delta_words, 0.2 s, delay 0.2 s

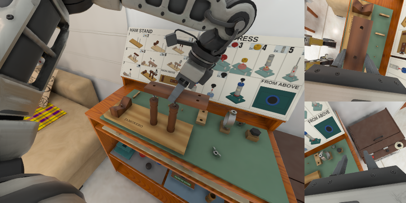R 458 165 129, 35 85 40, 75 0 -66, 50. L 75 204 299, -33 92 18, 47 0 88, 53. Base. Camera 425, 0 62 78, 100 0 0

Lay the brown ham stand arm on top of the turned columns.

R right 0 L left 1 down 3 tipaway 0 close 10 B500500500
